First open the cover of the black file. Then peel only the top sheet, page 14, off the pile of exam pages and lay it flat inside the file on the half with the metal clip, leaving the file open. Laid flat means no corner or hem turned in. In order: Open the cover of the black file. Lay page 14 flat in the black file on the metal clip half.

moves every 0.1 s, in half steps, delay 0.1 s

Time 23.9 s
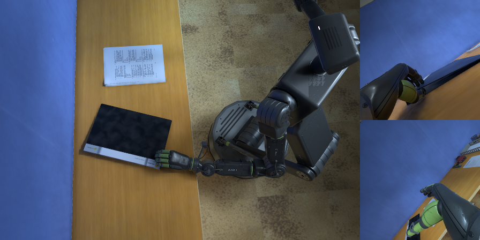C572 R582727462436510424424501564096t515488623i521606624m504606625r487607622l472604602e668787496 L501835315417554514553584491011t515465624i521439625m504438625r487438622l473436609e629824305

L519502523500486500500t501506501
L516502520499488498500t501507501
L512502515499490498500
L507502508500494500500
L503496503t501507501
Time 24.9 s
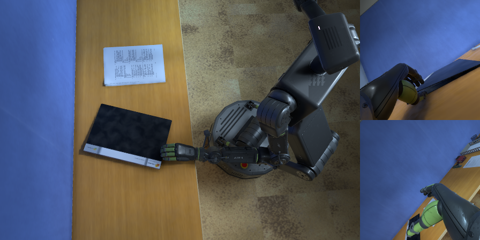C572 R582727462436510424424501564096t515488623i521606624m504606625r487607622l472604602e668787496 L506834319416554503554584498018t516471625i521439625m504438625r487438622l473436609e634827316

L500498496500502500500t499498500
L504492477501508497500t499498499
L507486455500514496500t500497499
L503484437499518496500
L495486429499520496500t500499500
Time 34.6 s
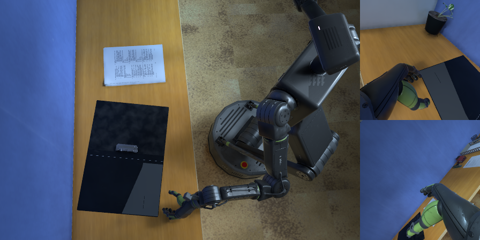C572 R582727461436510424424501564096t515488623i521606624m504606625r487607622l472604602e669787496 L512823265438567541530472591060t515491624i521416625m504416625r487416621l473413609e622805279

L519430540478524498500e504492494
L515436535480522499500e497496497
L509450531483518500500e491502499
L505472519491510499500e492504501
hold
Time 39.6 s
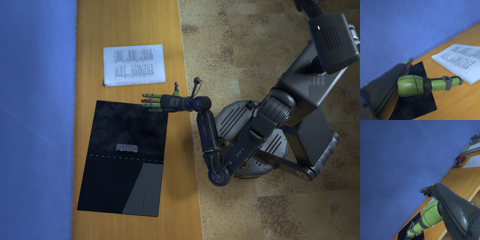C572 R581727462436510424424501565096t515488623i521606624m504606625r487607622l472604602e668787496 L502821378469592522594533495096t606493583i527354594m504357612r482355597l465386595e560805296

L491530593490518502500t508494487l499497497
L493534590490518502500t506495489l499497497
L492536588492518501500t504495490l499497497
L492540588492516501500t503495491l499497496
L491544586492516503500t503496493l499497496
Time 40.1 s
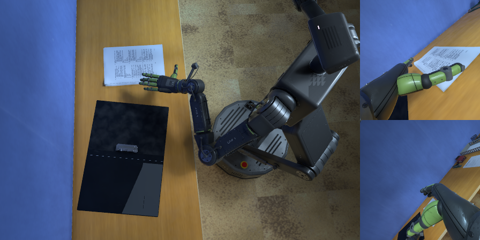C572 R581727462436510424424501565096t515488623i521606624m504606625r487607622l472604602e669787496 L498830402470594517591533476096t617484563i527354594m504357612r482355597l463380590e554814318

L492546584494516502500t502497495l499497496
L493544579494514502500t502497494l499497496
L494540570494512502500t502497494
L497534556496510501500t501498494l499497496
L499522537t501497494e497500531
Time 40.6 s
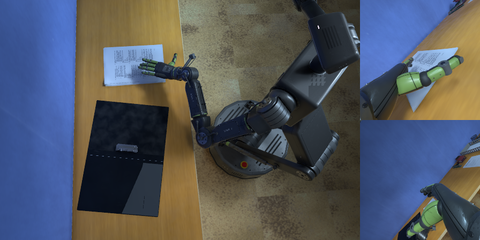C572 R581727462436510424424501565096t515488623i521606624m504606625r487607622l472604602e669787496 L496842423470595513586533462096t621479552i527354594m504357612r482355597l463380589e553817335

L502508516t501497495e497498514
Ll499497496e501500504
Lt501499497
Lt501499497
Lt500499498l499497496
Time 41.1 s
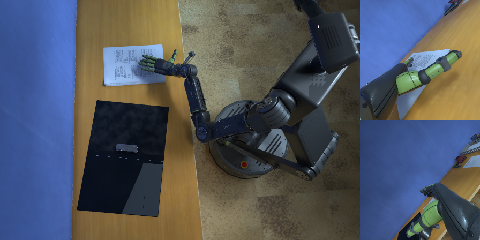C572 R581727462436510424424501564096t515488623i521606624m504606625r487607622l472604602e669787496 L496844426470594513586533461096t622475546i527354594m504357612r482355597l462379588e553816337

hold
L501500497
Ll499497496
L501498497
L501498497
Ll499497496
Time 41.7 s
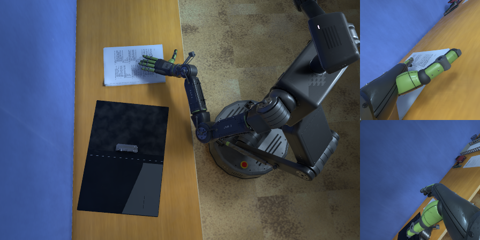C572 R581727462436510424424501564096t515488623i521606624m504606625r487607622l472604602e669787496 L496844426470594514586533461096t622474544i527354594m504357612r482355597l461377586e553816336

hold
L508502497
L513506495
L515508494t500500499l500499499
L515508494
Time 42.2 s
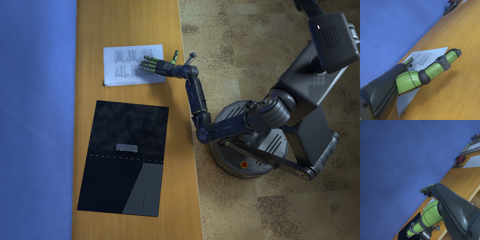C572 R581727462436510424424501564096t515488623i521606624m504606625r487607622l472604602e669787496 L498846426470594514586533461096t622474544i527354594m504357612r482355597l461375583e555817335

L520506497t500499499
L523502500t501499499
L515498501t501499499
Lt500500501
Lt499501502
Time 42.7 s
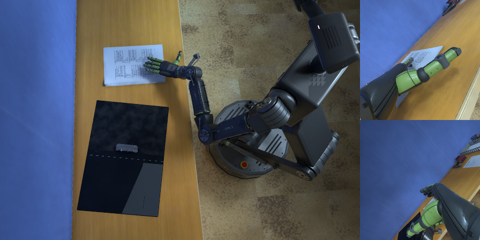C572 R581727462436510424424501564096t515488623i521606624m504606625r487607622l472604602e669787496 L502847425470594514586533461096t623473543i527354594m504357612r482355597l461374582e556819335

hold
L502498499
L513498500
L522500501
L517500500
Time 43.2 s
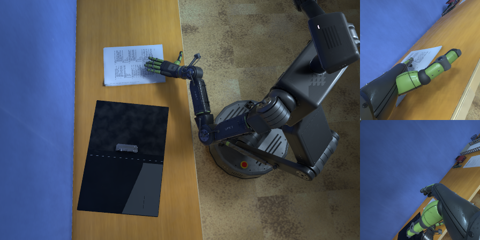C572 R581727462436510424424501564096t515488623i521606624m504606625r487607622l472604602e669787496 L504847426470594514586533461096t622474544i527354594m504357612r482355597l461374582e557819335

L506498500
hold
Lt500499499
L502498499
L513498500t501499498
L522498501
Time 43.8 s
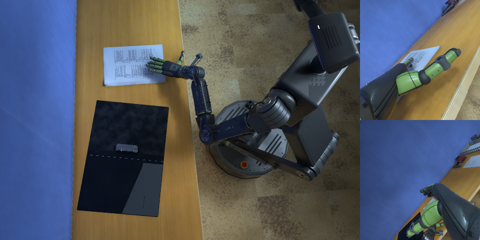C572 R581727462436510424424501564096t515488623i521606624m504606625r487607622l472604602e669787496 L506847426470595514586533461096t622474543i527354594m504357612r482355597l461374582e558820335

L517498500t501500500
Lt500501502
Lt499501502
hold
L502498499
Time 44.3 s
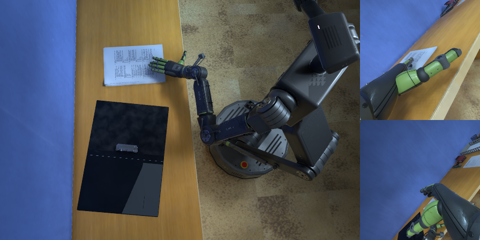C572 R581727462436510424424501564096t515488623i521606624m504606625r487607622l472604602e669787496 L508847426470594514586533461096t622474544i527354594m504357612r482355597l461374582e559821335

L513500500
L522500501
L515498501
hold
hold
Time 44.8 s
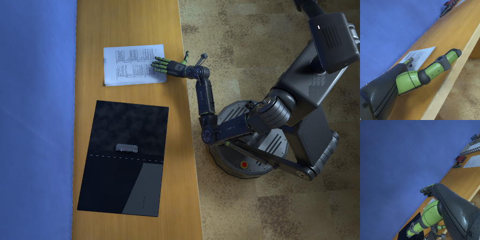C572 R581727462436510424424501564096t515488623i521606624m504606625r487607622l472604602e669787496 L510848426470594514586533461096t622475544i527354594m504357612r482355597l461374582e560821335

hold
L513498500
L523498500
L517498500
hold
hold
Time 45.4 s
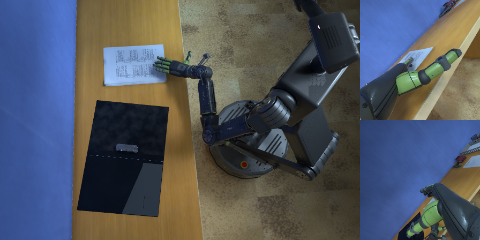C572 R581727462436510424424501564096t515488623i521606624m504606625r487607622l472604602e669787496 L513848427470594513586533461096t622475544i527354594m504357612r482355597l461374582e561822335

Lt500499499
L504498499
L513498500
L522500501t500500499
L517500500
L506498498t501499499
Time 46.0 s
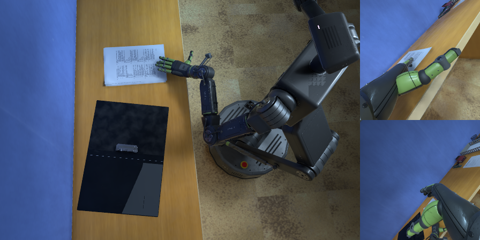C572 R582727462436510424424501564096t515488623i521606624m504606625r487607622l472604602e669787496 L517848427470594514586533461096t622474543i527354594m504357612r482355597l461374582e563823335

Lt501499498
Lt500500501
Lt499501502
hold
L506498500t500501501
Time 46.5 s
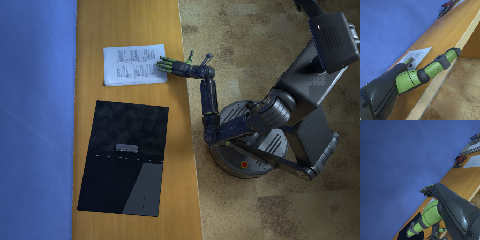C572 R581727462436510424424501564096t515488623i521606624m504606625r487607622l472604602e669787496 L517848427470594514586533461096t622474544i527354594m504357612r482355597l461374582e563823335

L517498500
L520498501
L511498500
hold
hold
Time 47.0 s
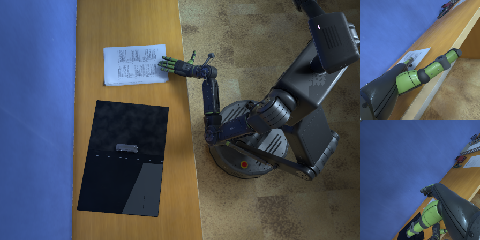C572 R582727462436510424424501564096t515488623i521606624m504606625r487607622l472604602e669787496 L519848427470594514586533461096t622474544i527354594m504357612r482355597l461374582e564824335

L513500500
L523498500e502502499
L517498500
hold
hold
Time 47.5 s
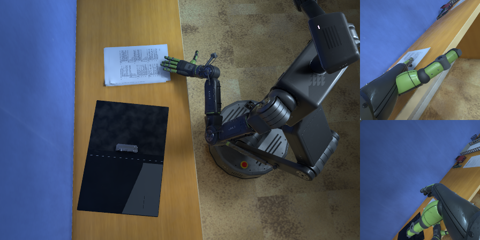C572 R581727462436510424424501564096t515488623i521606624m504606625r487607622l472604602e669787496 L522848427470594514586533461096t622474544i527354594m504357612r482355597l461374582e564824335

hold
L510498498
L517498500
L520498501
L517498500
L510498498
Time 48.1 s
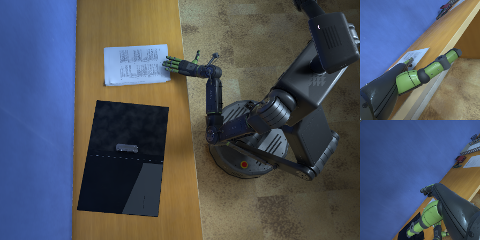C572 R581727462436510424424501564096t515488623i521606624m504606625r487607622l472604602e669787496 L526848428470595514586533461096t622474544i527354594m504357612r482355597l461374582e566825336

L504498499
hold
hold
L506500498
L508502499
L511504500
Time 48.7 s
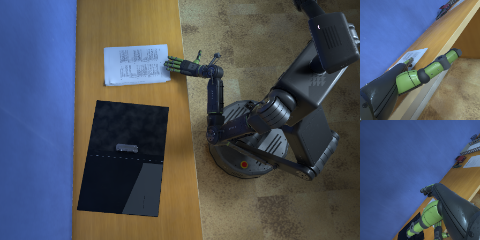C572 R581727462436510424424501564096t515488623i521606624m504606625r487607622l472604602e669787496 L527848428470595513586533461096t622474544i527354594m504357612r482355597l461374582e567826336

L511504500
L516504498
L523502500
L528500500
L530498502
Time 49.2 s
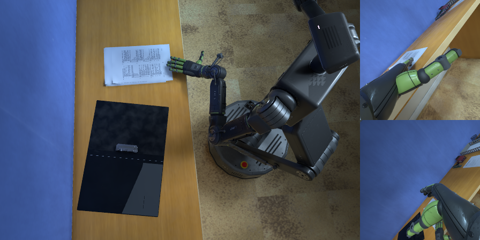C572 R581727462436510424424501564096t515488623i521606624m504606625r487607622l472604602e669787496 L532849428470594514586533461096t622474544i527354594m504355610r482355597l461374582e569827336

L530498502
L526498501
L517488500
L504476499
L482478498
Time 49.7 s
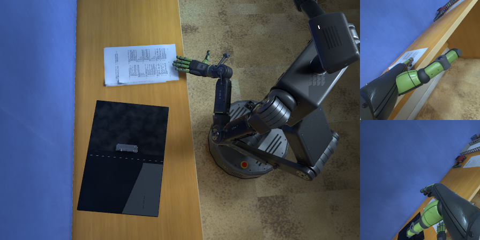C572 R582727462436510424424501564096t515488623i521606624m504606625r487607622l472604602e669787496 L538847429470594513586533461096t622474544i527354594m504357612r482355597l461374582e572828338

L466488495
L461498493
L464504494e478488491
L477512496e486492492
L493518498500502500500
